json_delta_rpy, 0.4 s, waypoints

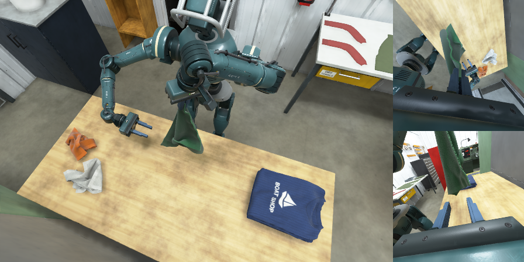R 454 -149 1096, -3 98 -19, 100 3 -2, 38. L 458 73 1432, -1 -26 -97, 74 -65 17, 3. Base. Camera 772 259 1936, -43 -19 -88, -36 93 -3

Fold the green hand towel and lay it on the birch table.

{"right": {"position": {"x": 1.1, "y": -1.5, "z": 5.5}, "rotation": {"roll": -0.7, "pitch": 0.0, "yaw": 0.2}}, "left": {"position": {"x": -0.1, "y": -0.2, "z": 0.2}, "rotation": {"roll": 0.0, "pitch": 0.0, "yaw": -2.7}, "grip": 0.00}}
